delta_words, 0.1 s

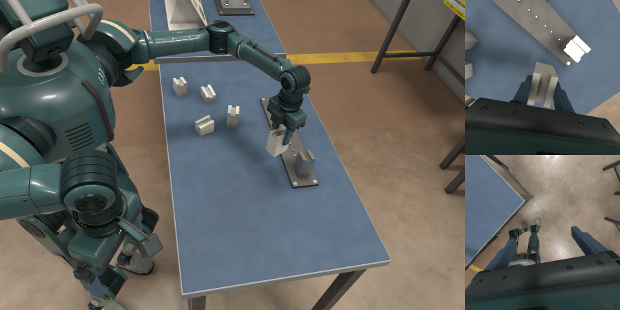R -141 564 256, 0 100 0, -32 0 -95, 110. L 211 750 740, 1 100 -1, 60 -1 -80, 40. Base. Camera 1813, 7 75 66, 100 -9 0

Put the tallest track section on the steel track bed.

R right 0 L right 28 up 12 away 15 ccw 21 close 5 B500500500
